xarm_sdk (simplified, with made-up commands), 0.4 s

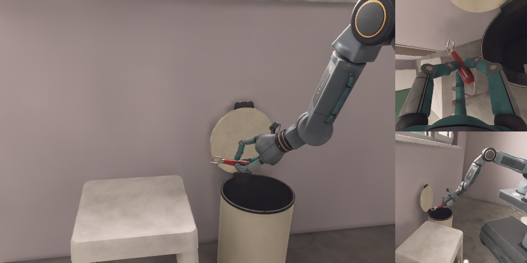R 330 653 495, -1 79 -62, 0 -62 -79, 16, tips 0 -13 144, 16 6 145, -16 6 145. Camera -537 226 959, 77 52 -36, 57 -82 3
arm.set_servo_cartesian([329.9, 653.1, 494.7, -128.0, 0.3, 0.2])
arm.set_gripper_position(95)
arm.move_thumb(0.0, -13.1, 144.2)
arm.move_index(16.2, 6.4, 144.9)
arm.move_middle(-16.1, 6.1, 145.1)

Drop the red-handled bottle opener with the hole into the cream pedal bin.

arm.set_servo_cartesian([410.2, 619.1, 427.0, -129.4, 0.2, -8.3])
arm.set_gripper_position(6)
arm.move_thumb(0.0, 1.6, 136.1)
arm.move_index(-8.6, -3.0, 129.9)
arm.move_middle(9.0, -3.9, 129.1)
